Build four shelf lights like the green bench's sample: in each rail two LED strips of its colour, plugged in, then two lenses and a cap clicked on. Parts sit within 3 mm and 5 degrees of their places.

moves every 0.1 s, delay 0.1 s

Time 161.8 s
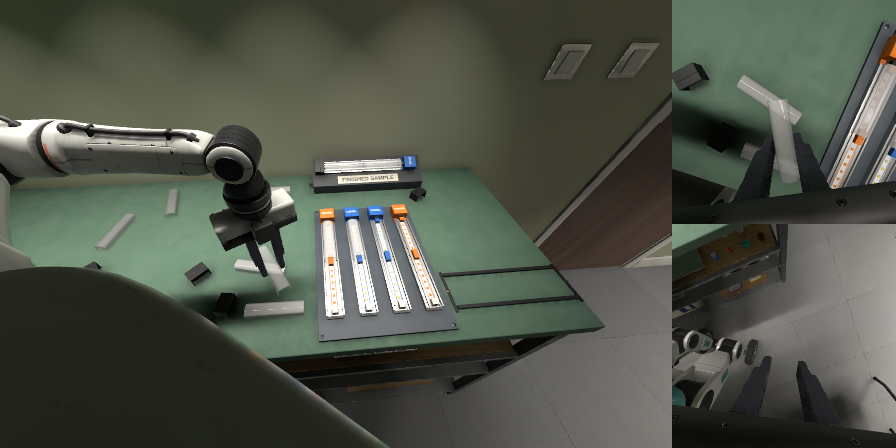C547 R615588217500600500591500458038e617541145 L473608317499600500586500552028e396534307 E530546

L559507494500525499500
L551508495500522499500
L540508496500518499500
L526506498500511499500
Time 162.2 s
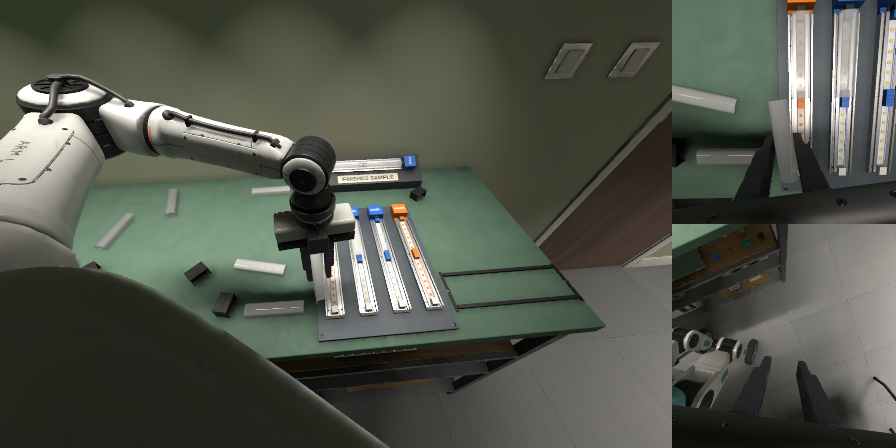C547 R615588217500600500591500458038e617540145 L497610315499600500598501518028e421531323 E530546

L515504499500506499500
L507502500500503499500
hold
hold
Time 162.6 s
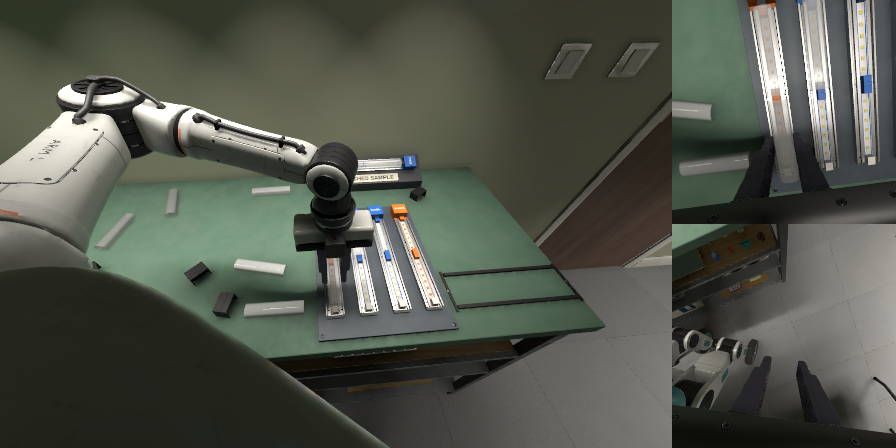C547 R615588217500600500591500458038e617540145 L503612314500600500600500509028e430532326 E530546

hold
hold
L499505500
L499509500
L499510500
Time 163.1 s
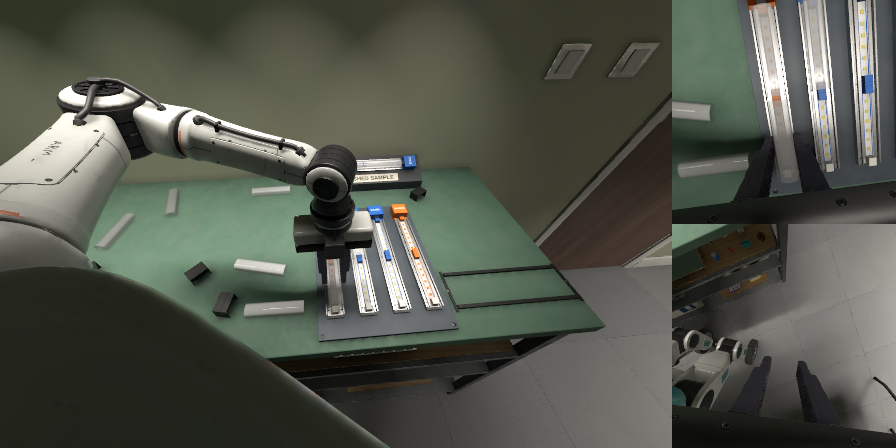C547 R615588217500600500591500458038e617540145 L503613314500600500600500510028e429533326 E530546

L500509500
L500507500
L500504500
L499502500
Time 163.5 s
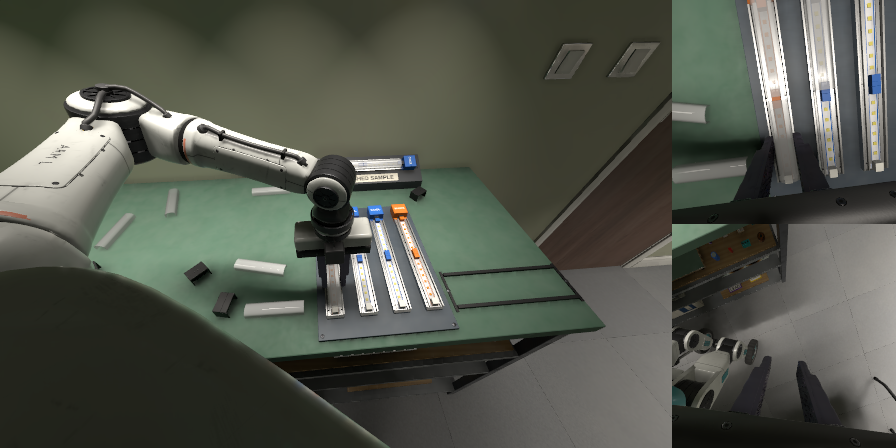C547 R615588217500600500591500458038e617540145 L503616314500600500600500510028e430535326 E530546

L497502500
L496503500
L496503501
L498502503
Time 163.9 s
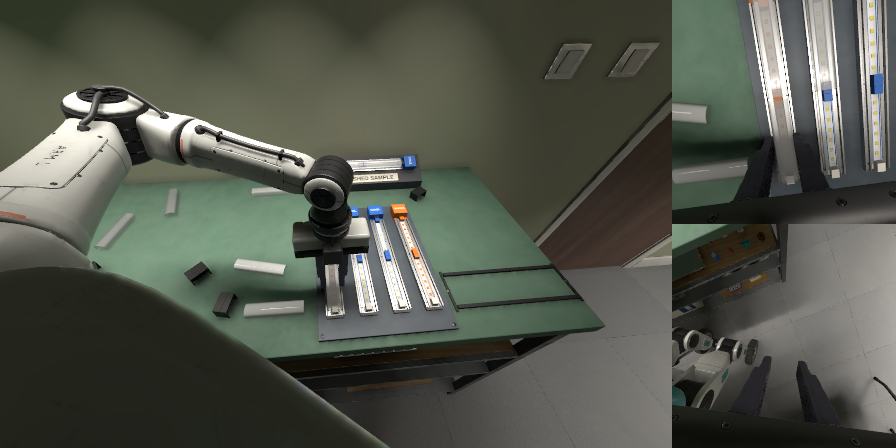C547 R615588217500600500591500458038e617540145 L502617314501600500600499510028e429535326 E530546

L500502505
L500503502
L500504501
L500507501
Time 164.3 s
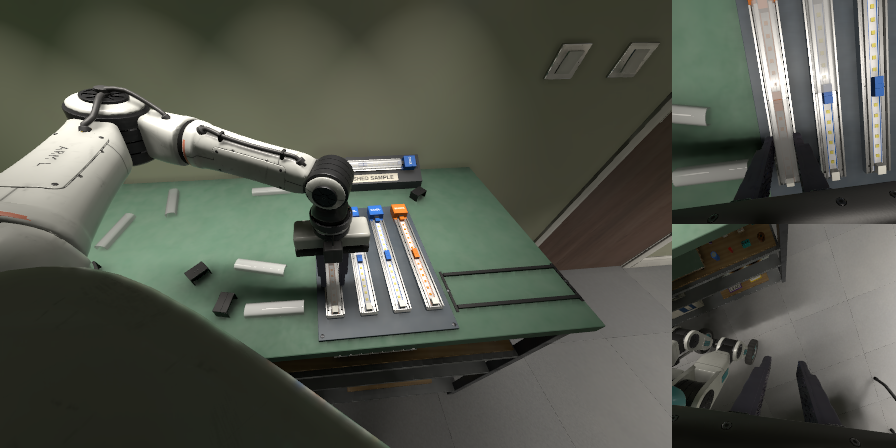C547 R615588217500600500591500458038e617541145 L502617315500600500600500510028e429535326 E530546

L500511500e503501501
L499514500
L499516500
hold
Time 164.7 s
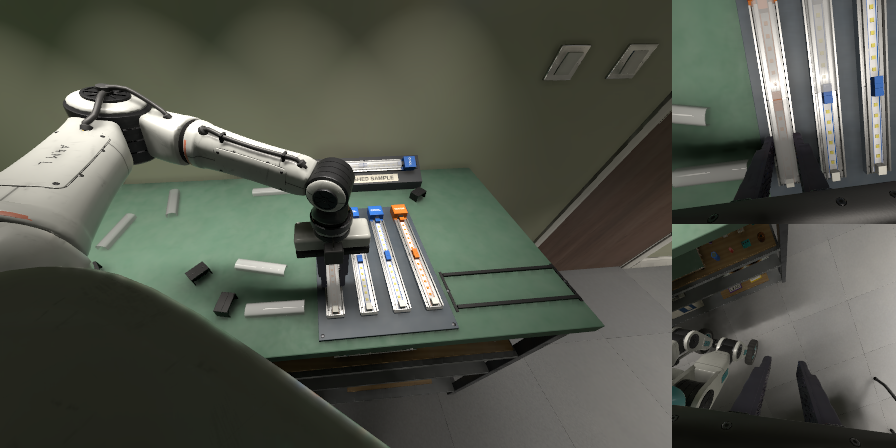C546 R615588218500600500591500458038e617541145 L503618316501600501600499510028e430535326 E530546

L499514501
L499509500
L499504500
L500499500
L500496500
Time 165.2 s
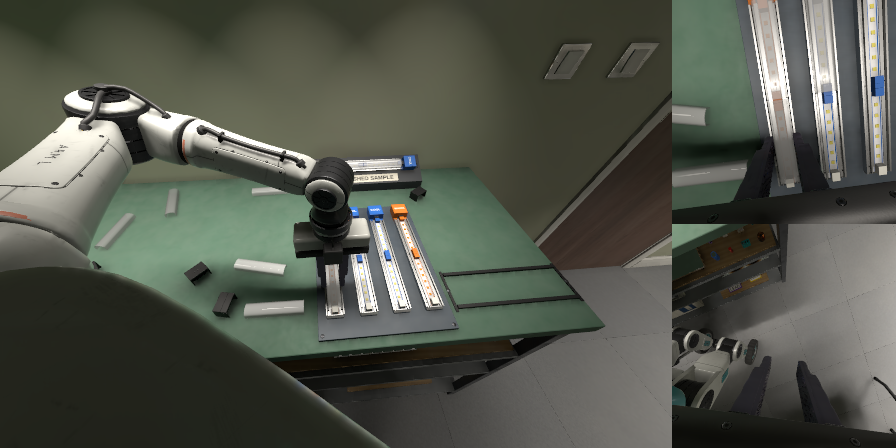C547 R615588217500600500591500458038e617540145 L502618315500600501600499510028e429534326 E530546

L500495500
hold
hold
L500497500500500501510
L500499500
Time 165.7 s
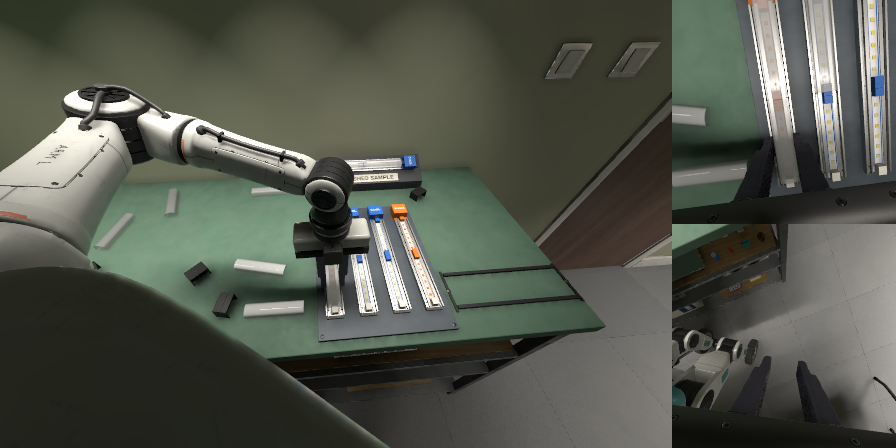C547 R615588217500600500591500458038e617540145 L502618315500600501600500510028e429534325 E530546

L500500500
hold
L499501499499500500500
hold
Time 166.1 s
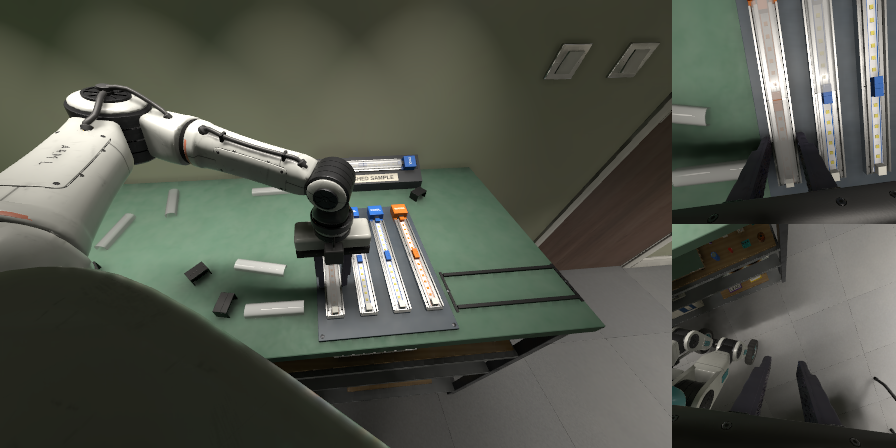C547 R615588217500600500591500458038e617540145 L502617315500600501600500510038e430534326 E530546

hold
hold
L500493500
L498485499500503500500
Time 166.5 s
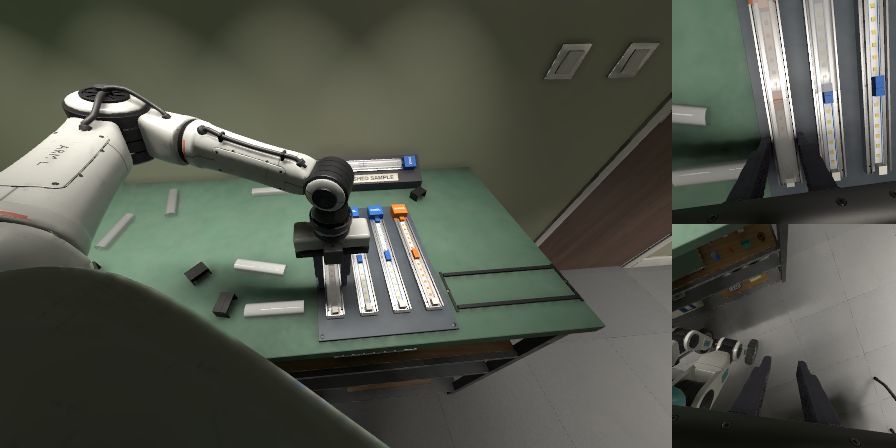C547 R615588217500600500591500458038e617540145 L502617315500600500600500510038e429535326 E530546

L491479495499513500500
L483477492497525501500
L476482489496533501500
L473490488496537501500e477496491
